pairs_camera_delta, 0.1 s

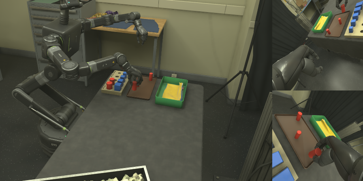R -11 -46 1720, -4 86 51, 97 -10 23, 24, tips 15 29 124, 24 68 125, 6 67 125, -10 43 56, -22 42 51. L 37 -392 2129, -4 86 51, -64 -41 65, 16, tips 15 -25 124, 16 -68 126, 6 -44 74, -10 -40 66, -21 -39 60. Base. Camera 932, 4 -86 -51

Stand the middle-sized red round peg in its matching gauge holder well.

R: position x=-11 y=-32 z=-5 rotation rx=+0.0 ry=-0.5 rz=-0.2 grip=-15 thumb thumb_x=+1 thumb_y=+13 thumb_z=-4 index index_x=-1 index_y=-7 index_z=-2 middle middle_x=+1 middle_y=-7 middle_z=-2 ring ring_x=+0 ring_y=+0 ring_z=+0 little little_x=+1 little_y=-1 little_z=+0 | L: position x=+0 y=+0 z=+0 grip=+1 thumb thumb_x=+0 thumb_y=+0 thumb_z=+0 index index_x=-1 index_y=+0 index_z=-1 middle middle_x=-1 middle_y=+0 middle_z=+0 ring ring_x=+0 ring_y=+0 ring_z=+0 little little_x=-1 little_y=+0 little_z=-1 | base forward=+0 left=+0 turn_left=+0.0
